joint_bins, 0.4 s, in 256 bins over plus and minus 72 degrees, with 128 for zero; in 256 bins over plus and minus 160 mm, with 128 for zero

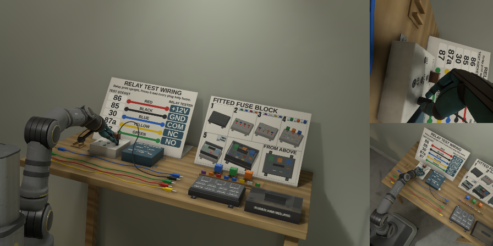R joints -18 7 -10 95 -41 27 -8, 594 3 62, 40 -61 -68, 87 49 7, 5, tips 11 27 104, 13 50 105, 6 38 53. Torso joints 292. Base. Camera -913 -712 640, 93 26 -27, 30 -95 11

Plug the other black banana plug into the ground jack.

127 119 130 115 134 154 120 49 128 124 128 127 134 128 128 127 132 128 128 128 128
